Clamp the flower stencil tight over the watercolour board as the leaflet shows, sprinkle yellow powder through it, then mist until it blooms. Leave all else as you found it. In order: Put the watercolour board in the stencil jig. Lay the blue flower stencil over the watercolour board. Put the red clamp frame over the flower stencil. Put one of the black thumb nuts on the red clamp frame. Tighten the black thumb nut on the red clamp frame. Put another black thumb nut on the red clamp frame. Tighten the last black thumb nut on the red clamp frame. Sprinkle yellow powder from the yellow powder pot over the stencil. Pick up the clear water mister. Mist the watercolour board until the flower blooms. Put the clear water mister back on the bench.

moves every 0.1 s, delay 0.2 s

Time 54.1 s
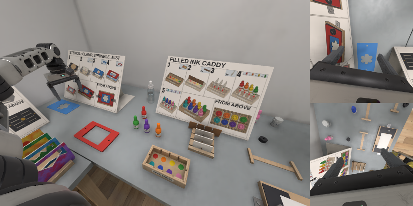C535 R608538299500600500498500400110e605492227 L383584378500600500450500413100e399532308 E529535

L486519498500494501500
L492518500
L496511500500500500500
hold
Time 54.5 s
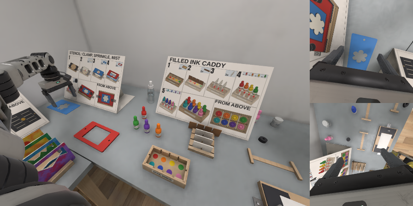C536 R608538299500600500498500400110e605492227 L376592378500600500462500407100e400534310 E529535

hold
hold
hold
L500505499
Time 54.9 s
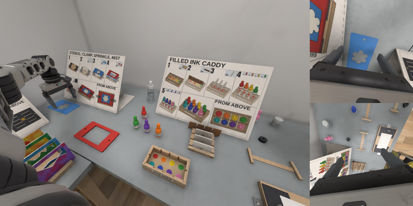C535 R608538299500600500498500400110e605492227 L376593378500600500462500407100e401534310 E529535

L500511498
L500516498
L500518498
L500515499501500500500
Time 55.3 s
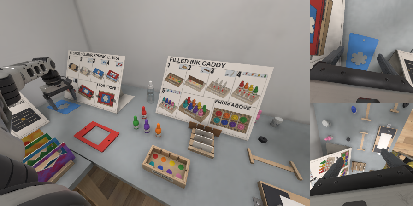C535 R608538299500600500498500400110e605492227 L376597377500600500462500407100e400535310 E529535

L500511500
hold
hold
hold
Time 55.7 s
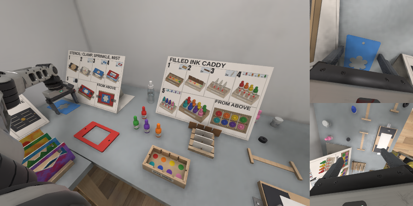C535 R608538299500600500498500400110e605492228 L376602377500600500462500407100e400537309 E529535

L500501501500500500460
L500501501500500500460
L500501500500500500460
L500501500500500500490
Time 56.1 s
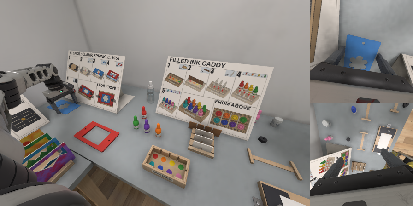C535 R608538299500600500498500400110e605492228 L376602377500600500462500407088e400537310 E529535

L500497500500500500490
L501489500500500500490
L505477499
L512467499
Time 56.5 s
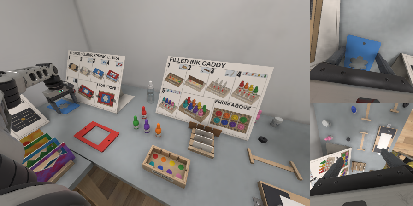C536 R608538299500600500498500400110e605492227 L376598377500600500462500407088e400536309 E529535

L520463498
L527463498
L534467497
L542472496
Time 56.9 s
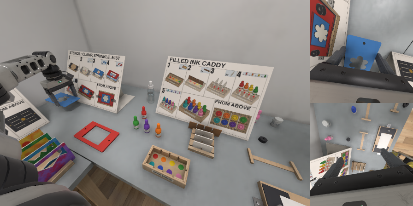C535 R608538299500600500498500400110e605492227 L384585376500600501462500407088e396533305 E529535

L547476495
L549478495
L550480493e504492503
L551483490
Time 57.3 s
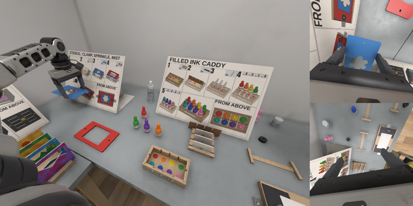C535 R608538299500600500498500400110e605492227 L403573374499600501462500407088e395532304 E529535

L551486487500501499500
L550491484
L550494481499502499500
L551495479
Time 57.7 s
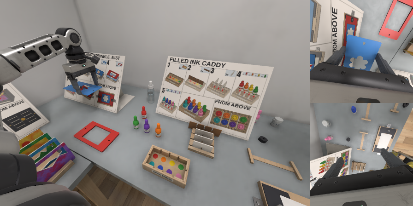C535 R608538299500600500498500400110e605492227 L425567369500600501462501408088e396530305 E529535

L550497479499502500500
L550497479e510491509
L550498478500502499500e512488510
L549497477500502499500
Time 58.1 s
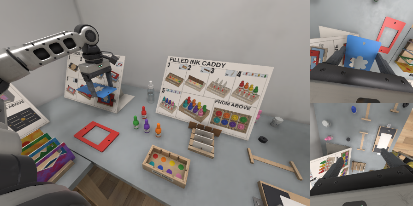C535 R608538299500600500498500400110e605492227 L447565360499600500459500409088e400527308 E529535

L547498477500502499500
L543499478499504500500
L540500479499511500500
L537500479500521499500
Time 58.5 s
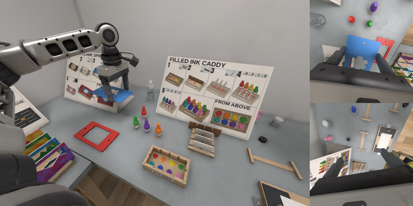C536 R608538299500600500498500400110e605492227 L467564350500600500456500410088e407523314 E529535

L538501477500529499500
L541501473500535500500
L544502471500538500500e529488514
L544503470500539500500e532487513
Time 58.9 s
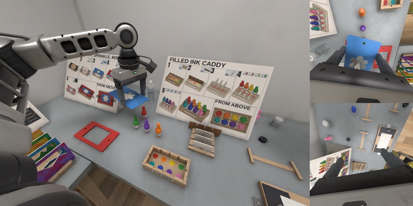C536 R608538299500600500498500400110e605492227 L484564339500600500424500435088e416519319 E529535

L544503469499539500500
L545503470499539500500
L545504471499538499500
L545505471500538499500
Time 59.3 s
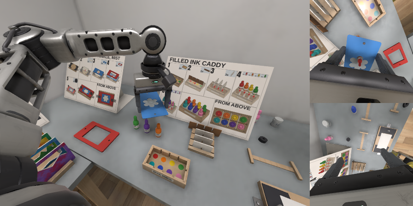C536 R608538299500600500498500400110e605492227 L504566326499600500401499489088e432515325 E529535

L545506472500539499500e548498506
L546507473500539500500e550499503
L546508474500539500500e550502500
L547508474500539499500e551504496
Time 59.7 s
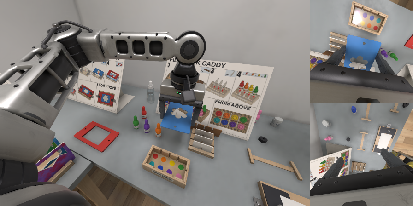C535 R608538299500600500498500400110e605492227 L524569314500600500411500546088e453515328 E529535

L547508475500539499500e550506493
L546509475500539500500e549509490
L546510476500539500500e548510486
L545509477500538499500e545509483
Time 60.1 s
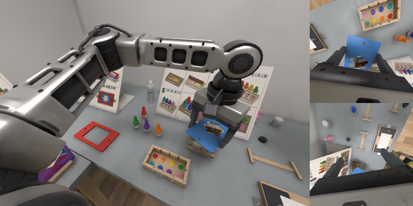C535 R608538299500600500498500400110e605492227 L544572303499600500453500588088e476517325 E529535

L540508479500534499500
L532506483500527499500
L521505490500517499500
L509502497500507499500
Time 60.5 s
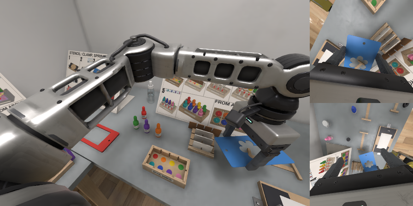C535 R608538299500600500498500400110e605492228 L561576293500600499501501600088e494521318 E529535

hold
hold
hold
B500500495
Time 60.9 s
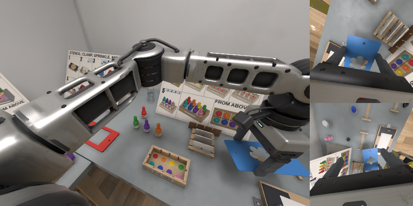C536 R608538299500600500498500400110e605492227 L564576292501600499508501600088e496522317 E529535

B500500483
B500500466
R501500499 L501500499 B500500451
R501500498 L501500499501501500500 B500500440
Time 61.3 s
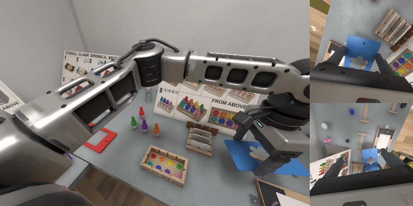C536 R608538299500600500498500400110e605492227 L564576292501600499508501600088e496522317 E529535

B500500435
L500500499 B500500436
R500500500 B500500443
B500500454
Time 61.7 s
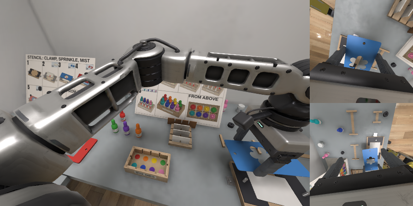C535 R608538299500600500498500400110e605492229 L564577292500600500508500600088e494522316 E529535

B500500470
R499500501 B500500487
R499500502 L499500501499499500500
hold
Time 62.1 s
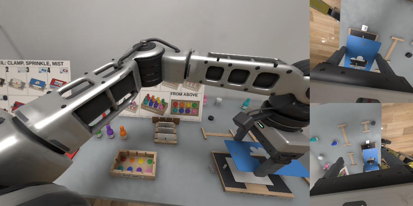C535 R608538299500600500498500400110e605492227 L564577292500600500508500600088e496522316 E529535

L500500501500500500500
L500499500
hold
hold
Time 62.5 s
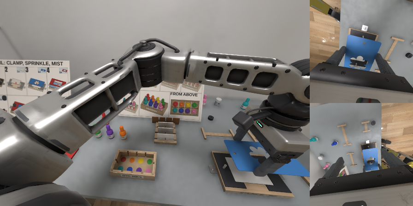C535 R608538299500600500498500400110e605492227 L564576292500600500508500600088e496522317 E529535

hold
L500507500
L500515500
L500524500
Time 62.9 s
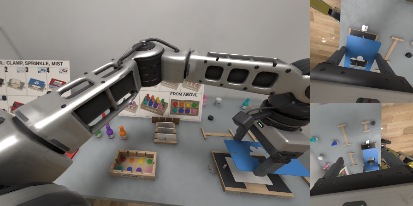C535 R608538299500600500498500400110e605492227 L564577292500600500508500600088e496523317 E529535

L500528500
L500525500
L500518500
L500510500
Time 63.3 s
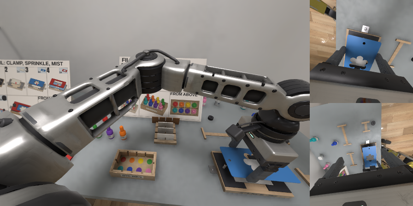C536 R608538299500600500498500400110e605492227 L564589292500600500508500600088e496528317 E529535

hold
hold
hold
L500501500
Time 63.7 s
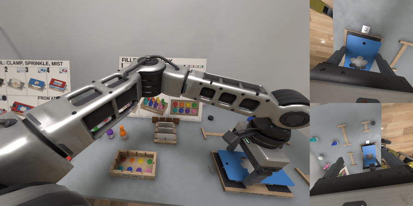C535 R608538299500600500498500400110e605492227 L564591292500600500508500600088e496530317 E529535

L500503500
L500505500
L500506499
L499506499500499500500
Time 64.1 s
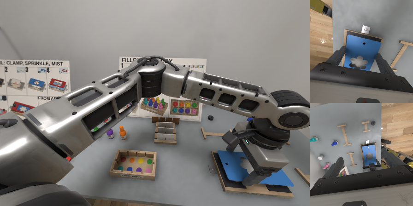C536 R608538299500600500498500400110e605492227 L564592292500600500508500600088e496531318 E529535

L500506500
L500505500
L500505500
L500506500
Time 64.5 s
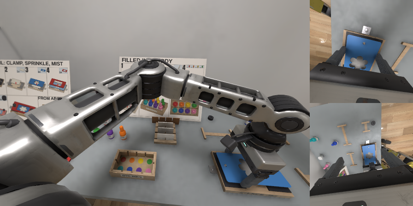C536 R608538299500600500498500400110e605492227 L564594292500600500507500600088e496532318 E529535

L500506500
L500505500
L500504500
hold
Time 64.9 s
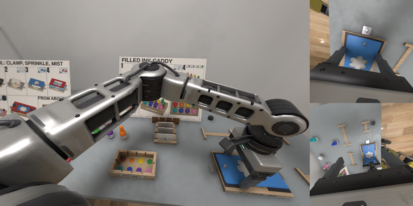C536 R608538299500600500498500400110e605492227 L564597292500600500507500600088e496533318 E529535

hold
L500501500500500500520
Le499496500
hold
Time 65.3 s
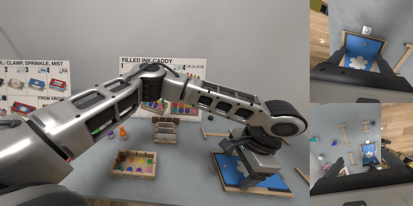C535 R608538299500600500498500400110e605492227 L564597292500600500507500600090e497533318 E529535

L500500500
L500498500
L500492500
L498486501
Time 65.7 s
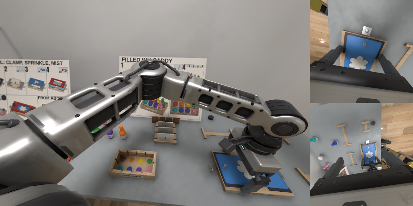C535 R608538299500600500498500400110e605492227 L564596292500600500507500600108e497532317 E529535

L491483504500498500500
L482483509500496500500
L471481514500493500500
L463480518500490500500
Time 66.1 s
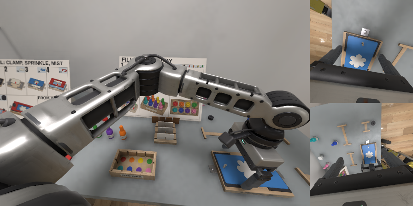C535 R608538299500600500498500400110e605492227 L560590294500600500504500600108e492529320 E529535

L459480520500488500500e458486517
L457481521500486501500e457486514
L457481521500485501500e453488512
L457482521499485501500e452491509
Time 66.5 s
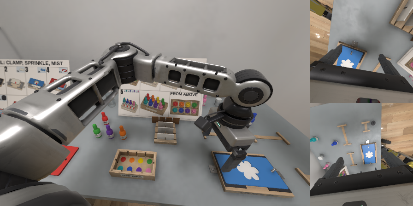C535 R608538299500600500498500400110e605492227 L540581304500600500484500599108e474523327 E529535

L456482522499484501500e452492505
L456482522500483501500
L456483521500484500500
L456483521500485500500
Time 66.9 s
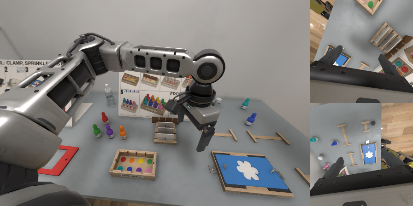C536 R608538299500600500498500400110e605492227 L523574312500600500464500593108e453520330 E529535

L456483521500485501500
L457483521500486501500
L458484521500488501500e458497487
L460486519500490501500
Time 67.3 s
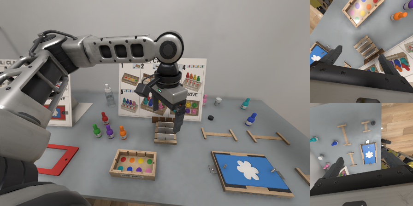C536 R608538299500600500498500400110e605492227 L504566321501600500444500583108e433520327 E529535

L468490515500493501500
L479494511500496500500
L490497506
L497499502
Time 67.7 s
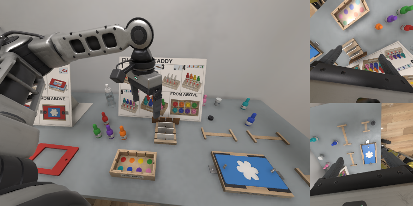C536 R608538299500600500498500400110e606492227 L490562328501600500435500576108e420520322 E529535

L500500500500500501500
hold
B500500501
B500500508
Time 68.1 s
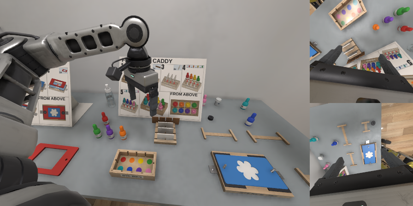C536 R608538299500600500498500400110e605492227 L490561328500600500435500576108e419520321 E529535

B500500521
L499501500 B500500535
R499500501 B500500547
R499500501 L499500500 B500500558
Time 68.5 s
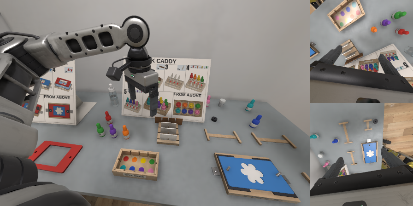C535 R608538299500600500498500400110e606492225 L489562328500600500435500576108e421520323 E529535

R499500501 B500500566
L499500500 B500500571
B500500573
B500500573
